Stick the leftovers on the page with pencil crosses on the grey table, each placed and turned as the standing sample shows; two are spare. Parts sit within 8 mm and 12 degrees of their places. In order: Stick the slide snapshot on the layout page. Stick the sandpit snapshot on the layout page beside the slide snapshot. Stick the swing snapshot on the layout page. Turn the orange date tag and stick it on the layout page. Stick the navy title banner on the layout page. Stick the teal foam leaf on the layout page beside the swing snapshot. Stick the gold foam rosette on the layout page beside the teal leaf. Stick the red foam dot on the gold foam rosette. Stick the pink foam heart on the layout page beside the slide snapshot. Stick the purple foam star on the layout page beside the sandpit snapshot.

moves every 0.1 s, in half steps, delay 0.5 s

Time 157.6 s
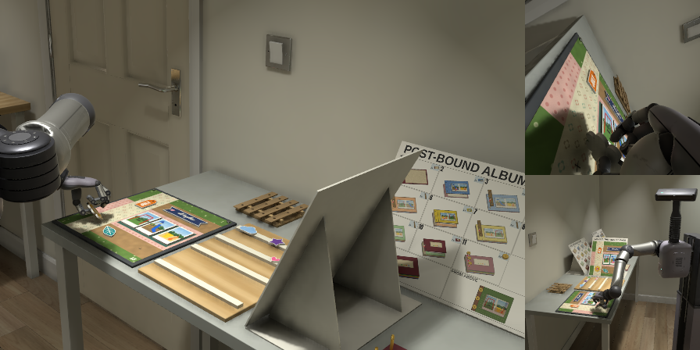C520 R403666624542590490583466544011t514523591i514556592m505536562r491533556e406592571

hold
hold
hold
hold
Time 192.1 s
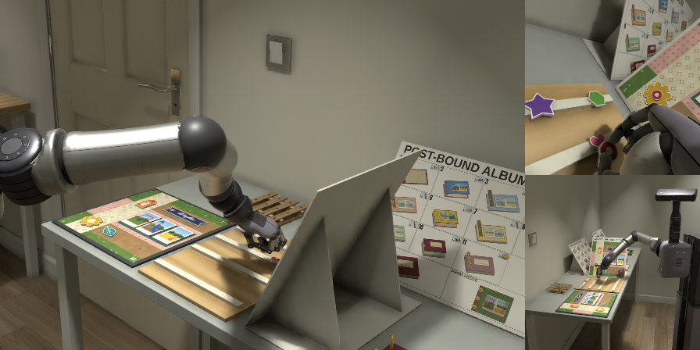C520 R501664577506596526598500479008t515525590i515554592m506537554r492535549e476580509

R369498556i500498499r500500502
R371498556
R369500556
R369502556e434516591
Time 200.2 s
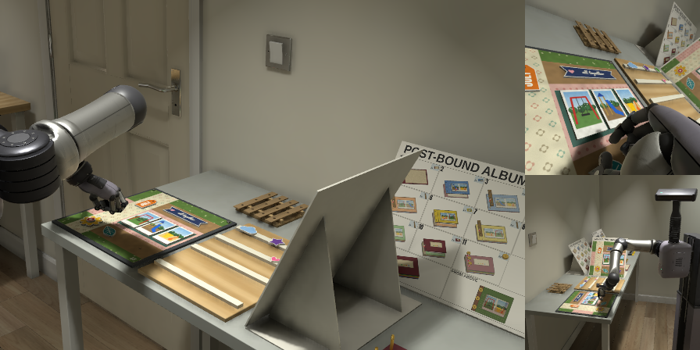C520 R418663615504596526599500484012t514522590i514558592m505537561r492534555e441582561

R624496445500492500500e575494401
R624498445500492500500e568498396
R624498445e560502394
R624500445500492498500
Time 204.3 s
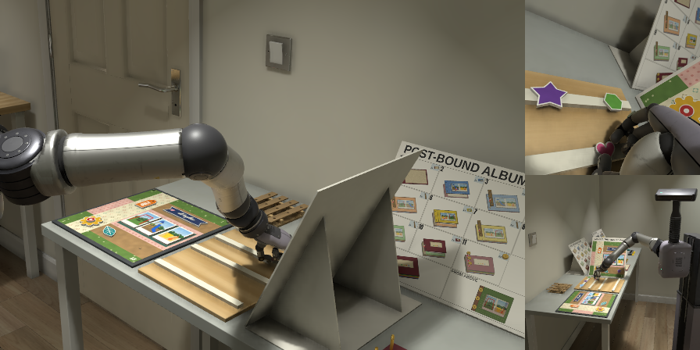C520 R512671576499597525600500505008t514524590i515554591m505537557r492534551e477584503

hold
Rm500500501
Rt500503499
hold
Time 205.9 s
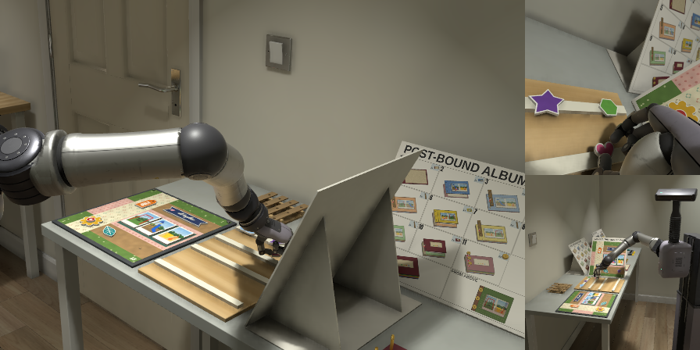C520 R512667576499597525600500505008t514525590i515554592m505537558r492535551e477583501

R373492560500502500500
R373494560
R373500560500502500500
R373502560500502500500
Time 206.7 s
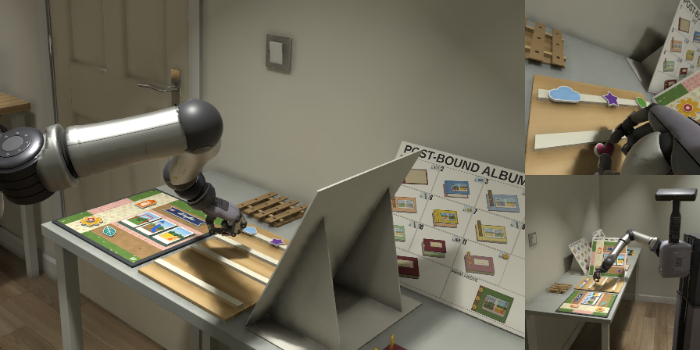C520 R479663592500597526600500503008t514525590i515554591m505537558r492535551e472577524

R388524551500502500500
R406530543500502500500m500500499
R432532531i501496498r500500499
R456532519t501504499m500500498
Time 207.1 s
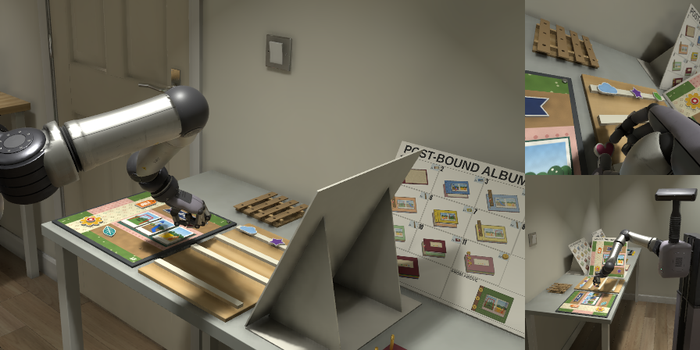C520 R458664602500597526600500502008t514525590i515554591m505537558r492535551e463578541

R478526509i501496499
R489518502t500502499i500498499
Rt500501500i500499500m500500501
Rt500499500i500501500
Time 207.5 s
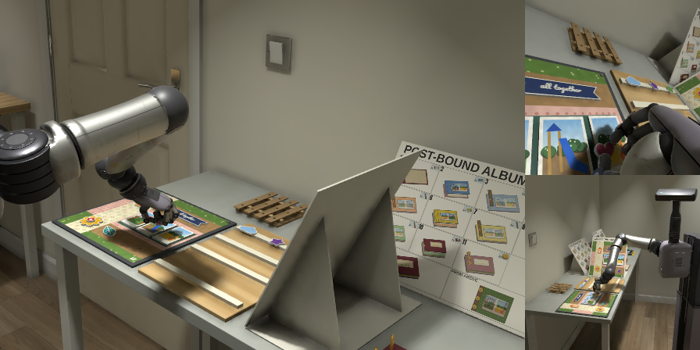C520 R440668611500597525600500500008t514525591i515554591m505537557r492535551e453582553

Rt500497500i500502500
Rt499495501i499504500
Rt499495500i499505500
Rt499496500i499505500m500500503r500499503
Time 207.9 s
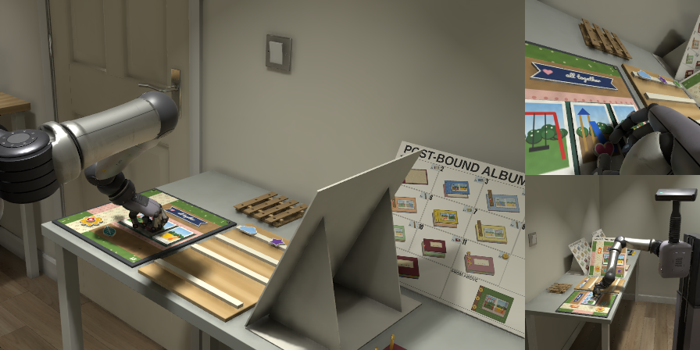C520 R436673613500597525600500500008t515525591i515554591m505537556r492535550e450585556

Rt500496500m500500504r500499504
Rt500498500m500500504r500499504
Rm500500503r500500503
Rr500500502
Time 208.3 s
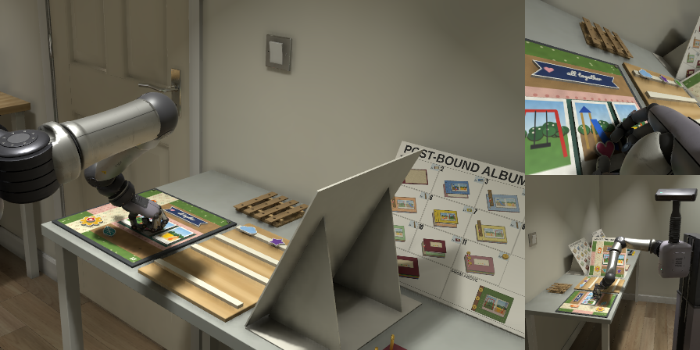C520 R436673613500597525600500500012t514522591i514556591m505537557r492535550e450585556

R498494500
R498490500
R498484500
R498482498
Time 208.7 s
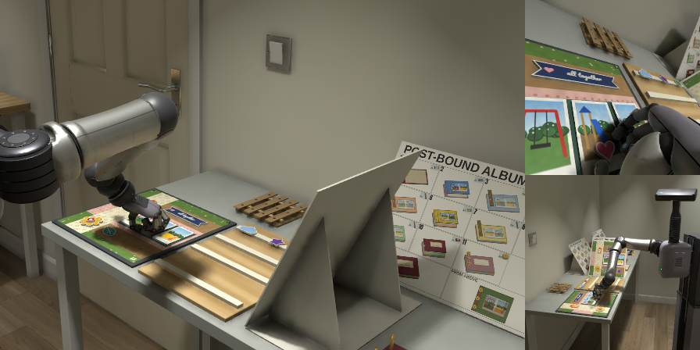C520 R436673613500597525600500500018t514518591i514560591m505537561r492534554e450585556

R498484498
hold
hold
hold
hold
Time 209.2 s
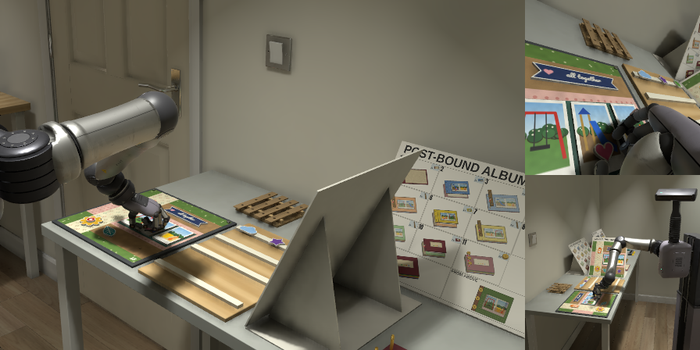C520 R436671613500597526600500500018t514518591i514560591m505537562r492534555e451584555

Rt501509500i501492501
Rt500507500i500496501
Rt500504499i500497499m500500499r500500499
Rt500503500i500495500m500500501r500500501
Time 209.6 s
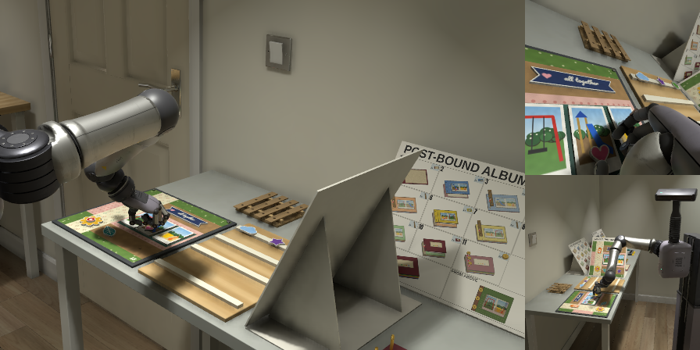C520 R436670613500597526600500500018t514518591i514560591m505537562r492534555e451583555

Rt501506500i501495500
Rm500500501r500500501
Rt500501500i500496500
Rt500500499i500497500
Rt500500499
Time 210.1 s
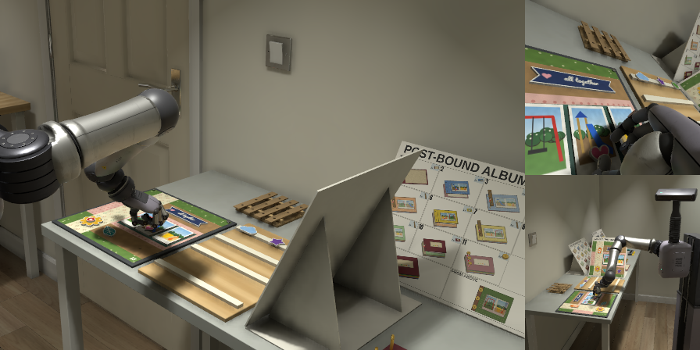C520 R436670613500597526600500500009t514524590i514555591m505537562r492534555e451583555

Rt500502500
Rt500500499i500497499r500500499
Rt500501500i500500499
R496502499
R492508499i500501500
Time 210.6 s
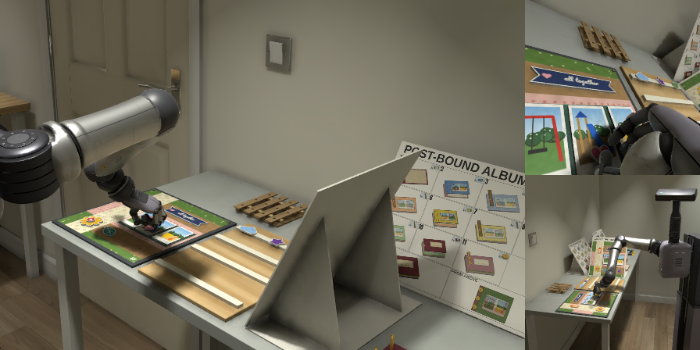C520 R436670613500597526600500500001t515529590i515549592m505537562r492534556e451583555

R490514498r500500501
R492516499
R496514497
R498512498
R498512498
hold
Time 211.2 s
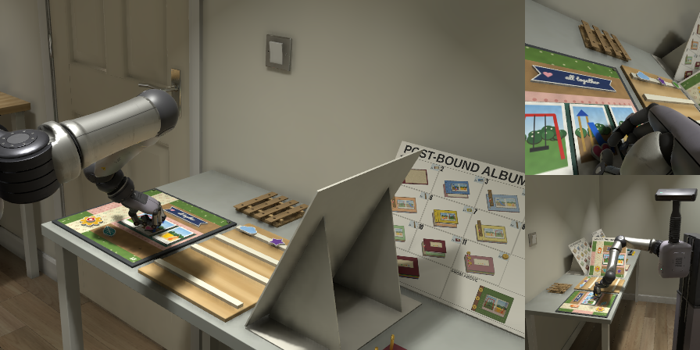C520 R435671613500597526600500500000t515530590i515549591m505537563r492534555e450584556

Rt500501500i500499500r500500499
Rt500503499i500497499m500500498r500500498
Rt500505498i500495498m500500497
Ri501495499r500500497
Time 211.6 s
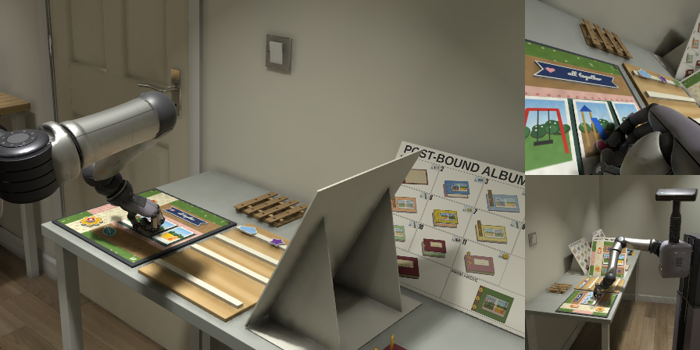C520 R435672612500597526600500500000t515530589i516549591m505537563r492534556e450585556

R498506500m500500497
R498494500t500502501m500500497r500500498
R500480500t500500501i500501501r500500498
R512462498t499500501i499502501m500500497r500500498
R532446493500498500500t499499501i499502501
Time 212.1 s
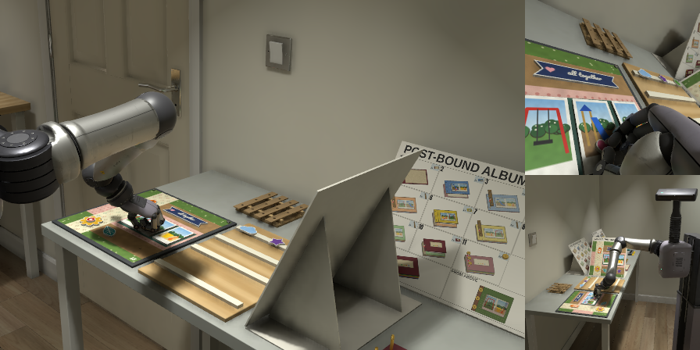C520 R435673612500597526600500500000t515533588i516546589m505537560r492534554e450585556

R567444485498494500500t499494503i499506502m500499500r500501500
R597452477498492500500t499484503i498515502m500500504r500500503e562468431
R622464475498490500500t497480502i497521501r500500505e568476418
R632474473498488500500t498482500m500500505e567486412
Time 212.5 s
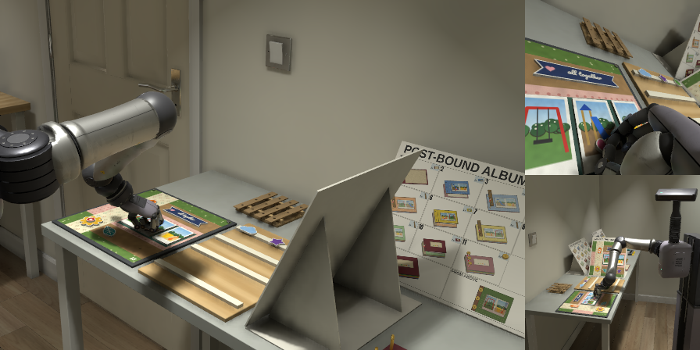C520 R435672612500597525600500500000t515534588i517544589m505537557r492534552e450585556

R636480472498488500500m500500504
R636486472498488498500t500495499
R636492472496490497500
R636498472496490497500
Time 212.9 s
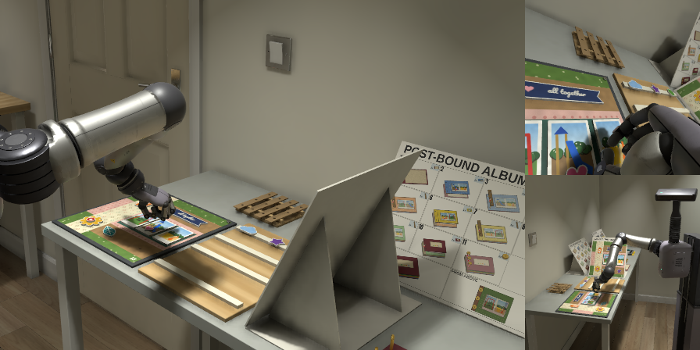C520 R447663610499597525600500503008t514525591i515555592m505536558r492534552e459578545

R638500472496488499500
R638504472498488500500
R634506473498488500500
R624510474498490498500
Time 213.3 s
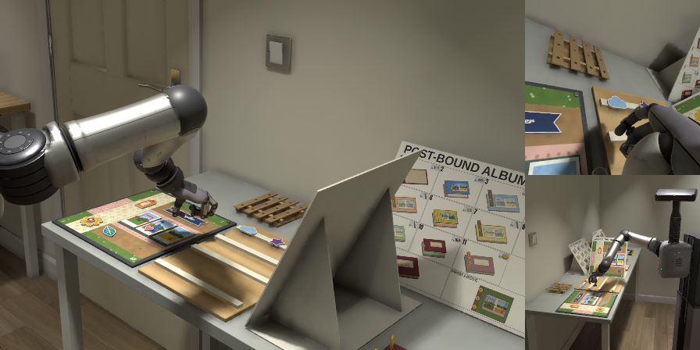C520 R470660606497597523599500510028t513511591i513568592m505536562r492534555e468576531

R605514477e511526480
R582514481500496498500
R550510490
hold
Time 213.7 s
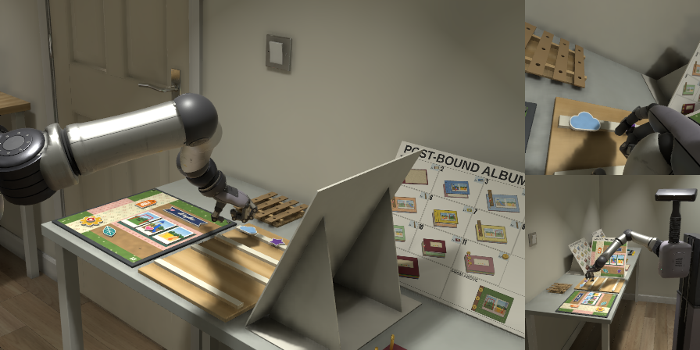C520 R493661601496598521599500517029t513511591i513568592m505536563r492534555e473578522

R506500499
hold
hold
R498514502
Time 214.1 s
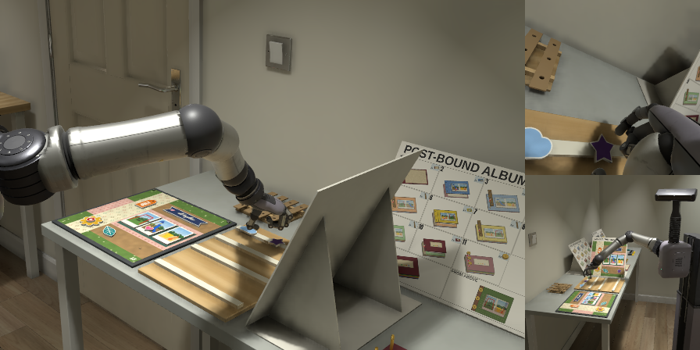C520 R510663597495598520598500521029t513511591i513568592m505536563r492534555e474582520

R497528504
R497536506
R495534505
R497526504
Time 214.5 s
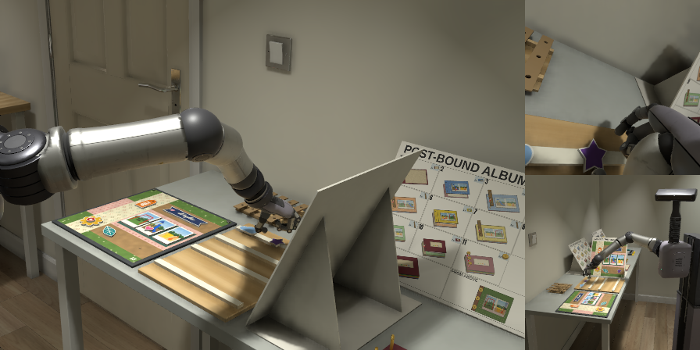C520 R512664597496598521598500521029t513511591i513568592m505536563r492534555e474582520

R498516502
R498508500
hold
hold
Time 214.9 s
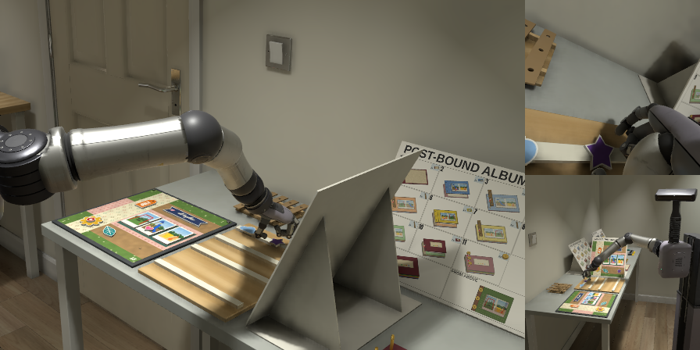C520 R512669598496598520598500521029t513511591i513568592m505536563r492534555e474585523

Rt501503500i501496500
Rt502512500i502488500
hold
Rt500502499i500499499m500500499
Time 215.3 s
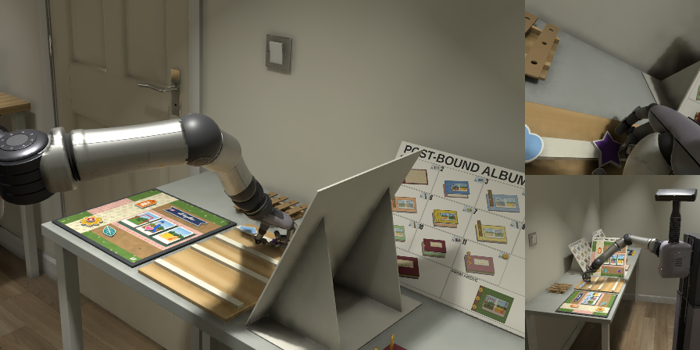C520 R512671598496598521598500521029t513511591i513568592m505536563r492534555e473586524

Rt500501499i500499498m500500497r500500498
hold
Rt500503499i500497499m500500497r500500497
R498496500t500504500i500496500m500500497
R498494500r500500498
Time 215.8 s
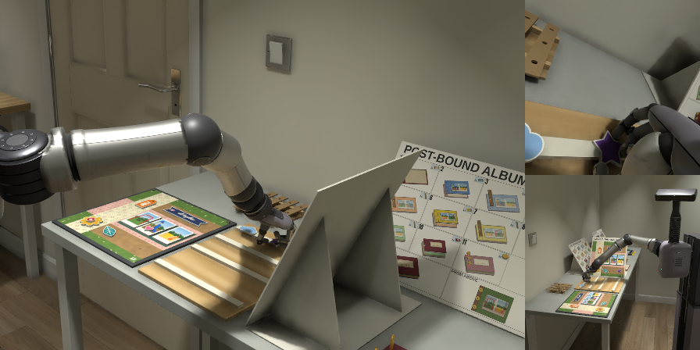C520 R512671598496598521598500521020t514516591i514562593m505536563r492534555e473586524

R498490500t500504499m500500497r500500498
R498488500t500505499i501495499r500500498
R498482500m500500498r500500498
R498478500
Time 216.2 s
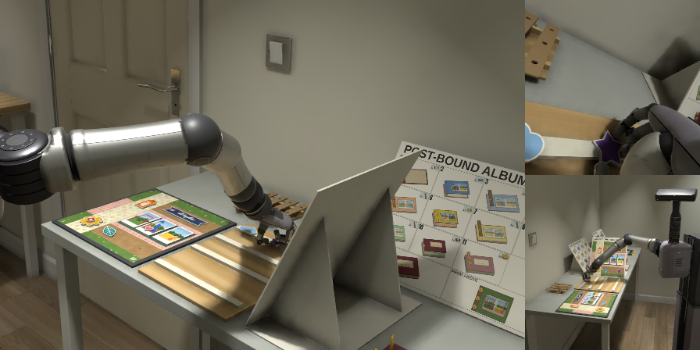C520 R512671598496598521598500521020t514516590i514562591m505536559r492534553e473586524

R498482500
R498488500m500501499r500501499
hold
hold
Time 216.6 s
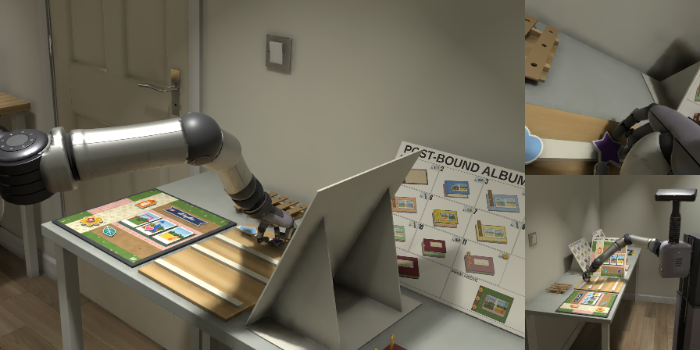C520 R512670598496598521598500521020t514517591i514562592m505536556r492534550e473585523

hold
R476488496
R452478494
R418474491
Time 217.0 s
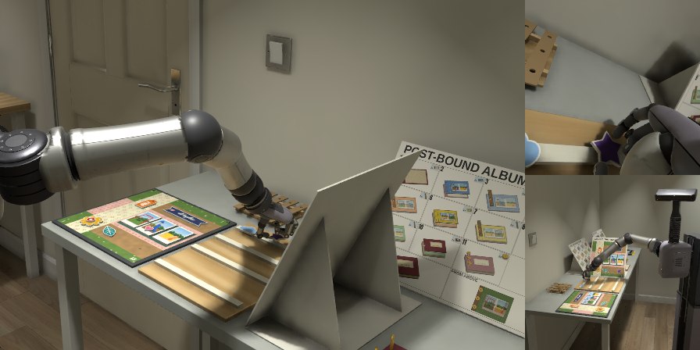C520 R512668598496598521598500521021t514516591i514562592m505537555r492535549e473584523

R394478489
R379484486500502500500
R373488485e499486494
R369492485e497490504
R368496486e493490517
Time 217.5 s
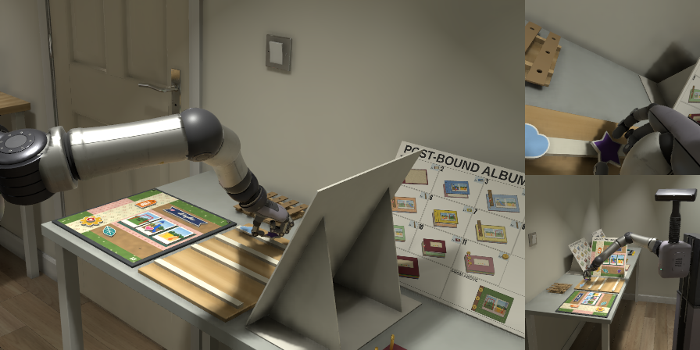C520 R506665597496598521598500521021t514516591i514562592m505537555r492535549e474582520

R368500486e489492531
R368504486e485498542
R367508484
R369512485
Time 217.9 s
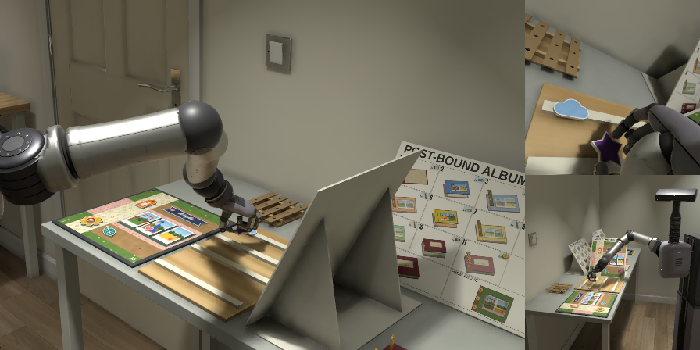C520 R486663595496598521598499520021t514516591i514562592m505537555r492535549e474579519

R371516485
R377520486
R390526488
R407530489
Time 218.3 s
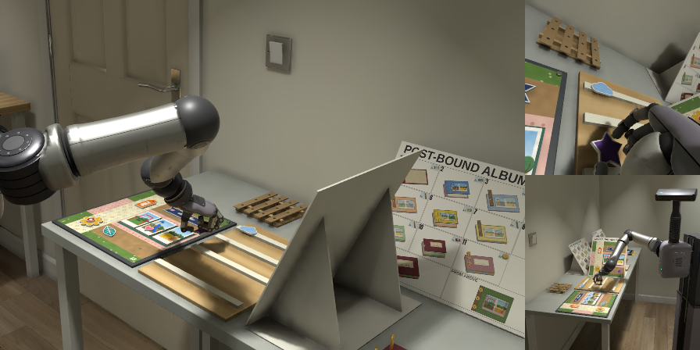C520 R464664593496598521598499520021t514516591i514562592m505537555r492535549e472578525

R435534491498502502500
R458532495
R480526499
R490518498500500500500t500504499i500496499r500500499
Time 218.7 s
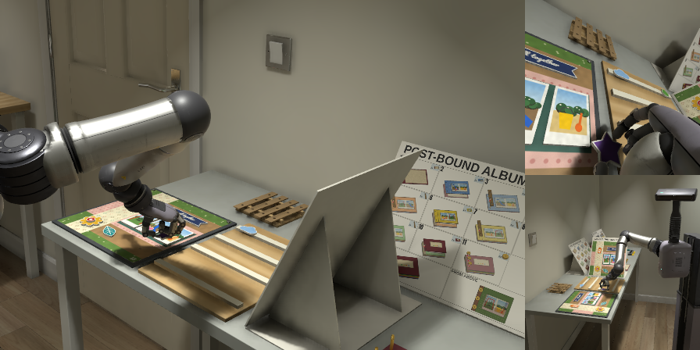C520 R443667591496598521598499520021t514516591i514562592m505537555r492535549e466579537

Rt500501500i500499500r500500499
Rt500499500i500501500r500500501
Rt500498500i500502500r500500501
Rt499496500i500504500
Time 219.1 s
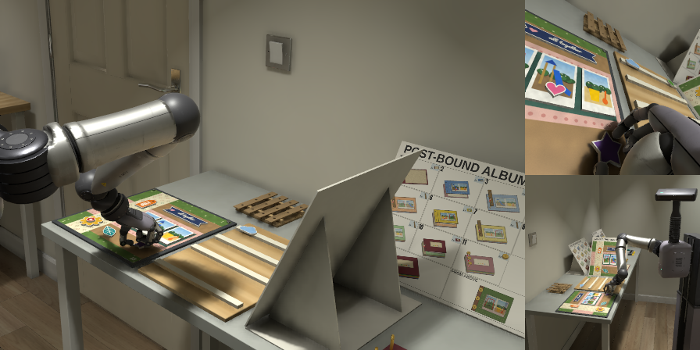C520 R435672590496598520598500519021t514516591i514562592m505537555r492535549e462582543

Rt499495500i500505500
hold
Rt500498500i499502500m500499503r500499502
Rt499499500
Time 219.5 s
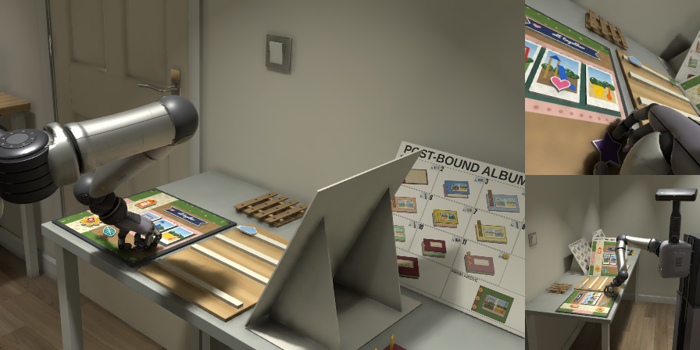C520 R435674590496598520598500519022t514516591i514562592m505537555r492535549e461583545

R498496500t500499500
R498492500t500499500
R498486500t501500500m500500501r500500501
R498480500m500500503r500500502
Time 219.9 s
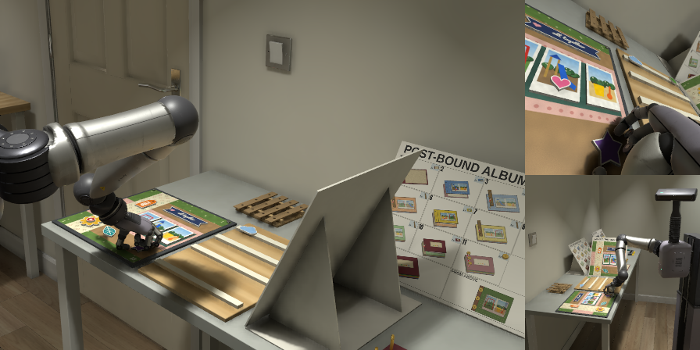C520 R434674589496598520598500519028t513511591i514567592m505537555r492535550e461584545

Rt500501500m500500504r500500503
Rr500500503
R498496500
Rm500500501
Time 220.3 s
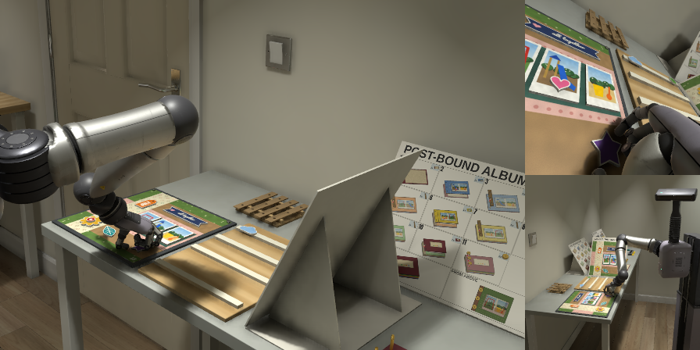C520 R434673589496598520598500519029t513511591i513567592m505536558r492534551e461583545

Rr500500501
hold
Rt501509500i501492500
Rt502512500i502488500
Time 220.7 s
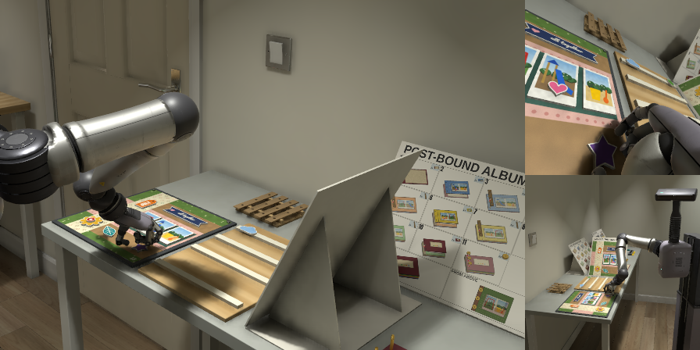C520 R435671589496598520598500519027t513512591i513567592m505536562r492534555e462582544

Ri501488500
Ri502488500
Rt500503500i500495500
Rt500503500i501495500
Rt500506500
Rt500497499i501497499
Rt500500498i501494498m500500498r500500498
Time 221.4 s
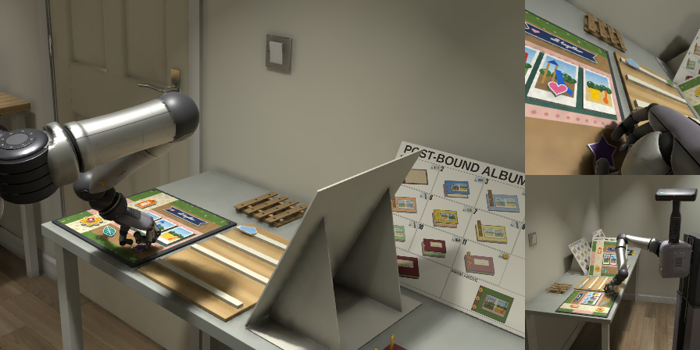C520 R435671589496598520598500519011t515522591i514556592m505536562r492534555e462582544

Rt500502500i500499500m500500501r500499500
Rt500503500m500500501
Rt500503501r500500501
Rt500500499i499500500
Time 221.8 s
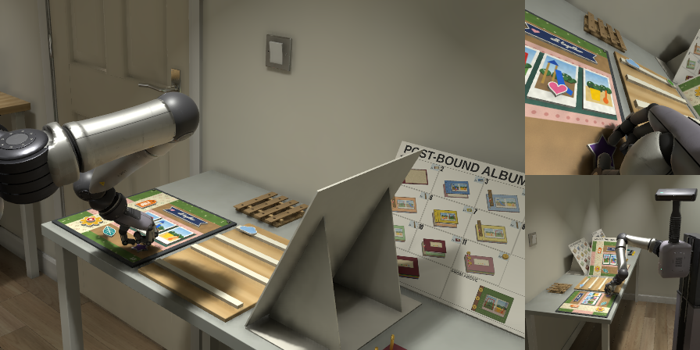C520 R435671589496598520598500519004t515527591i515550592m505536562r492534555e462582544

Rt500502498i500497498m500500499r500501499
R498502500t500502500i500501500m500501500r500500501
R500508498r500500501
R500514498r500500501
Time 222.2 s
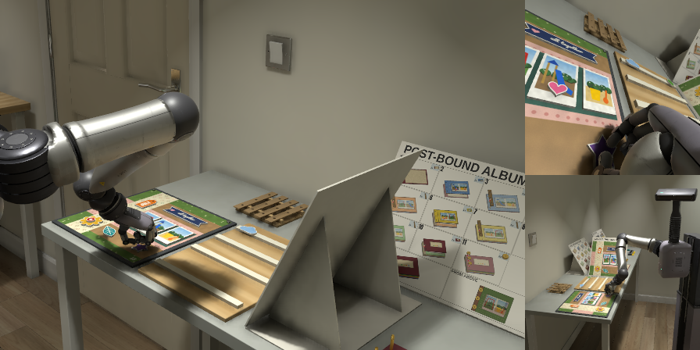C520 R435671589496598520598500519002t515528591i516548592m505536563r492534555e462582544

R500516498
R498514500
R498512500e502514500
R500512500
hold
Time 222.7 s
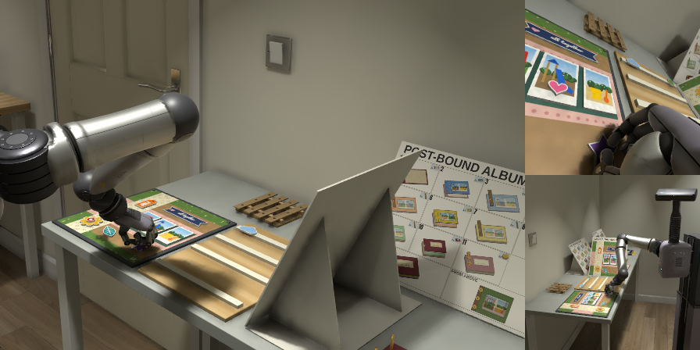C520 R435672589496598520598500519000t515530590i516549592m505537562r492534556e462582544

hold
Ri500499500r500500499
Rt500503499i500497499m500499498r500500498
Rt501505498i501495498m500500497r500500497
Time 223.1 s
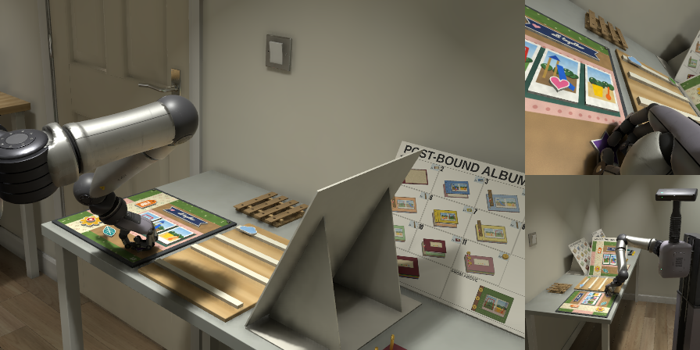C520 R435673589496598521598500519000t515531590i516549591m505537563r492534556e462584544

R500508500
R500496500t500504499m500500497r500500498
R498480500500500500500t500501501m500500497r500500498
R502460500502500500500t499500501i499500501r500500498
R511442498506500501500t499499501i499501501m500500498r500500498
R533426495510502502500t499494502i499506502m500500501r500500499
